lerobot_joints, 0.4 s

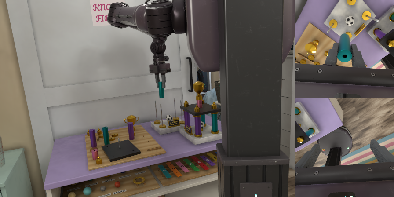R joints 120 46 -112 122 -79 17 163, 407 -177 335, 0 0 -100, 0 -100 0, 110. L joints 107 43 -120 86 -73 14 -79, 538 282 256, -1 0 -100, -50 -86 0, 26. Torso joints 817. Base. Camera -740 181 459, 97 14 -21, 12 -99 -9
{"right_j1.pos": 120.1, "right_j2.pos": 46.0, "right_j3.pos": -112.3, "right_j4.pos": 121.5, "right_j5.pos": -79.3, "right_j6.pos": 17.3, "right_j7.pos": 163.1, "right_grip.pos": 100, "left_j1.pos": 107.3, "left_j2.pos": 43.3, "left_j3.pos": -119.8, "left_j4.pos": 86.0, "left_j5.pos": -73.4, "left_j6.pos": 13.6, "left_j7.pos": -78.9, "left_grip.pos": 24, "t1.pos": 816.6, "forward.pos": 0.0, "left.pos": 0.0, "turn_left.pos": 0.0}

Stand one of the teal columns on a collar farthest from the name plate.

{"right_j1.pos": 120.0, "right_j2.pos": 46.1, "right_j3.pos": -112.4, "right_j4.pos": 121.7, "right_j5.pos": -79.2, "right_j6.pos": 17.1, "right_j7.pos": 163.2, "right_grip.pos": 100, "left_j1.pos": 103.5, "left_j2.pos": 25.9, "left_j3.pos": -119.1, "left_j4.pos": 65.4, "left_j5.pos": -73.4, "left_j6.pos": 20.2, "left_j7.pos": -81.4, "left_grip.pos": 18, "t1.pos": 818.2, "forward.pos": 0.0, "left.pos": 0.0, "turn_left.pos": 0.0}
